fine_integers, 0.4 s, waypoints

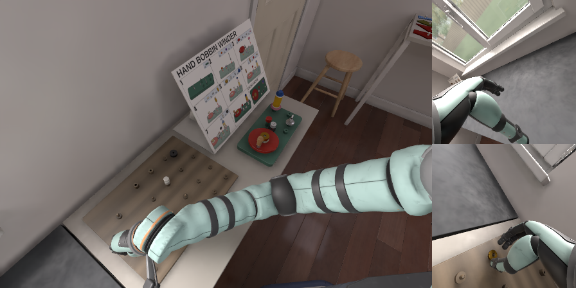R 573 -259 43, 0 0 -100, 97 -26 0, 27, tips 13 20 105, 20 59 106, 6 59 105. L 538 159 318, 0 0 -100, -100 0 0, 81, tips 13 10 103, 18 -89 104, 3 -90 105. Base. Camera 402 -136 612, -7 -60 -79, -100 8 3
57313,-25909,4258,-24920,-19095,57,2663,1262,1967,10465,1990,5901,10561,584,5878,10504,53751,15908,31833,22215,-22203,-55,8060,1275,1032,10332,1780,-8903,10426,344,-8951,10525,0,0,0

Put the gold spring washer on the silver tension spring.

57299,-25931,2208,-24918,-19106,49,2671,1261,1976,10465,2022,5944,10582,587,5883,10500,53746,15892,31840,22219,-22207,-75,8060,1275,1032,10332,1780,-8903,10426,344,-8951,10525,-3,0,0
